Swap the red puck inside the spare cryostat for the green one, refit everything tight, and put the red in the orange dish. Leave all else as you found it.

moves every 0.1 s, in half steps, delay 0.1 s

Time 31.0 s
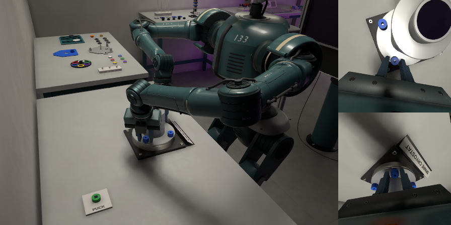C531 R496639465491596473595500470028e470576548 L484638435509596527595500468028e537570375

R500500500500612498500 L500500500500610500500
R500500500500612498500 L500500500500612500500e460500548
R500500500500606500496 L500500500502606500496
R500500500500566500500 L500500500500566500500
R500500500500516500475 L500500500500514500473
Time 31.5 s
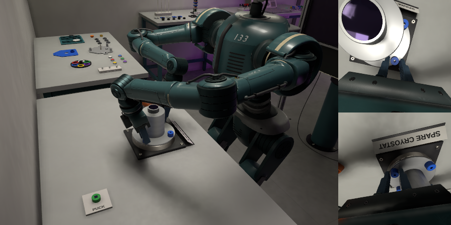C531 R496639465474596489538500408024e470582535 L484638435527596511537500407024e529571384

R500500500500454500500e497484528 L500500500500454500500
R500500500500408500500 L500500500500408500500
R500500500500388500500e500470568 L500500500500390500500e538492452
R500500500500388502500 L500500500500388500500
R500500500500392502500e504470546 L500500500498392500500
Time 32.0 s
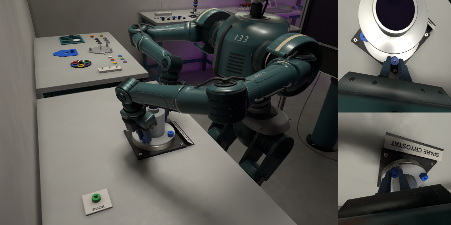C531 R496639465485596476585500447020e469578543 L484638435515596524584500446020e534570379

R500500500500392502500e503464534 L500500500498394500500
R500500500500396502500 L500500500500396500500
R500500500500398502500 L500500500502398500500
R500500500500418502505 L500500500502418498505
R500500500500458502500 L500500500500458498500
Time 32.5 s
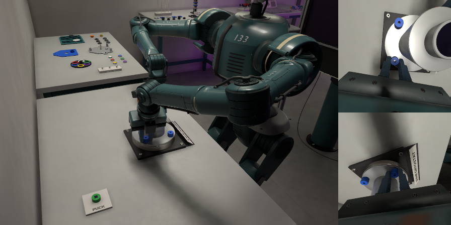C531 R496639465512596474592499539020e470572551 L484638435488596527593501537020e543566370

R500500500500486502500 L500500500500486498500
hold
hold
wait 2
R500500500500542500510 L500500500500542500510
R498500500500584500507 L500500500500584500507
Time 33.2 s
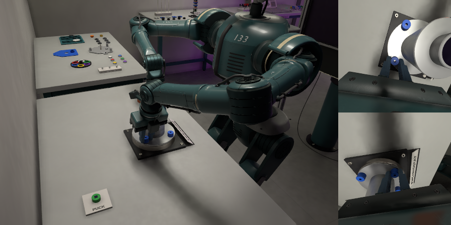C531 R496639465513596475589500546021e470572551 L484638435487596525589500545021e543566370

R498500500498600500500 L500500500500600500500
R500500500498602500500 L500500500500602500500e470512527
R500500500500608498500 L500500500500606500500
R500500500500610498500 L500500500500608500500
R500500500500610500500 L500500500502612500500
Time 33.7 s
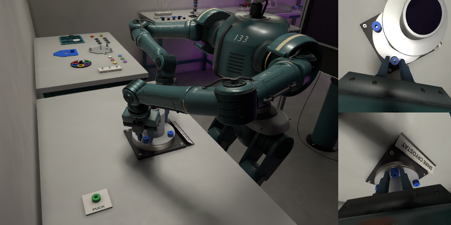C531 R496639465490596474593500464028e470575547 L484638435511596526593500463028e537569376

R500500500500614500500 L500500500502614500500
R500500500498596500497 L500500500500594500497
R500502500498554500500 L500500500500552500500
R500500500500496500473 L500500500500496500475
R500500500502436500500 L500500500500438502500e518492474
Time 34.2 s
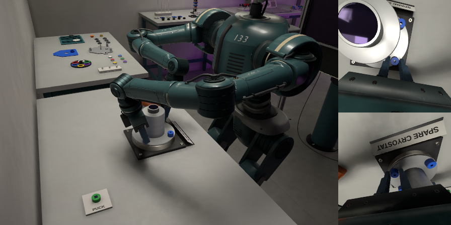C531 R496639465473596490534500406025e469582533 L484637435527596510534500406025e529571386

R500500500500400500500 L500500500498400502500
R500500500500390500500e502470564 L500500500498390500500
R500500500500390502500 L500500500500390500500
R500500500500390502500e504466544 L500500500500390500500
R500500500500392502500 L500500500500392498500
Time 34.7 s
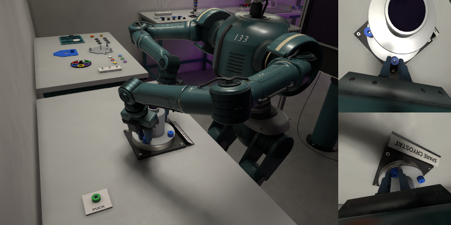C531 R496639465492596472596499471021e470574549 L484637435508596527595500469021e539569374

R500500500500396502500e501476512 L500500500500398498500e524478478
R500500500500400502505 L500500500500402500504
R500500500500430502500 L500500500502430500500
R500500500500470502510 L500500500502470498510
R500500500500524502507 L500500500500524498507
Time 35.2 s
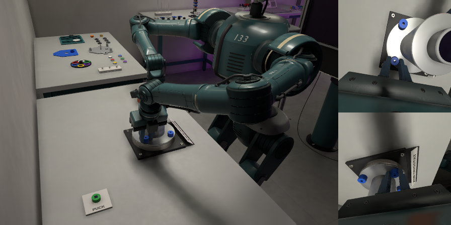C531 R496639465514596475589499545021e470571550 L484637435487596526590501544021e543565370

R498500500500572502500e501514508 L500500500500570500500
R498500500500596500500 L500500500500596500500
R500500500500602500500 L500500500500604500500
R500500500500606500500 L500500502500604500500e465510533
R500500500498610500500 L500502500500608500500
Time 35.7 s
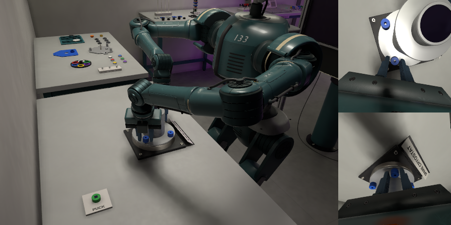C531 R496639465497596472599500488028e470574549 L484637435504596528599500486028e539569373

R500500500498612500500 L500500500500612500500
R500500500500614498500e496522436 L500500500502616500500
R500500500500602498497 L500500500502600500497
R500500500500562500500 L500500500500560500500
R500500500500510500475 L500500500500510500472
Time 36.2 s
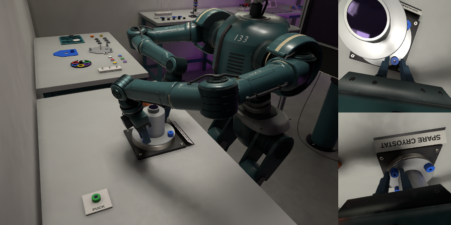C531 R496639465475596488543500410025e469580535 L484637435526596512542500409027e529571385

R500500500500448500500 L500500500498448502500
R500500500500404500500 L500500500498404502500e531494459
R500500500500390500500e502470564 L500500500500390500500
R500500500500388502500 L500500500500388500500
R500500500500392502500e504466546 L500500500500392500500
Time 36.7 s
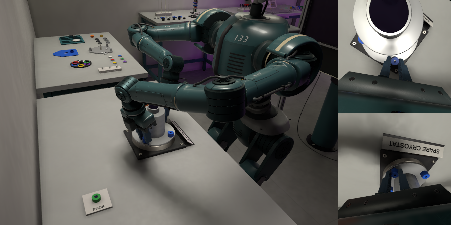C531 R496639465486596476586500449020e470575546 L484638435515596524585500448020e536569376

R500500500500394500500 L500500500500394500500
R498500500500396500500 L500500500500396500500
R498500500500398500500e501486506 L500500500502400500500e522472482
R500498500500424502500 L500498500502424500500
R500496500500462502500 L500494500500462498500
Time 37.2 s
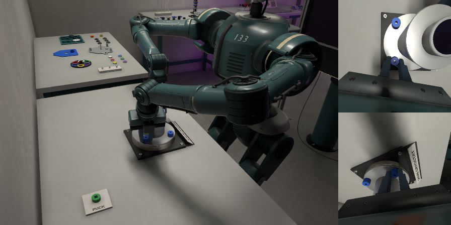C531 R496639465512596474592499540020e470570550 L484638435488596526592501539020e543564370

R500496500 L500494500500488498500
L500498500
R500498500
hold
hold
